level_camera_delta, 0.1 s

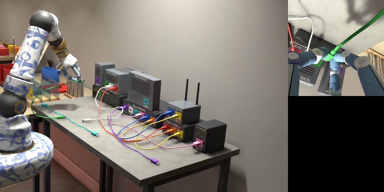R -310 502 1947, 40 87 30, -59 -1 81, 5, tips 0 -22 145, 3 2 145, -6 1 146. Base. Camera 653, 2 28 96, 100 -6 0

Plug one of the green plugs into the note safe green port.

R507519549502496500544t500536476i461477450m543477447 B500500500
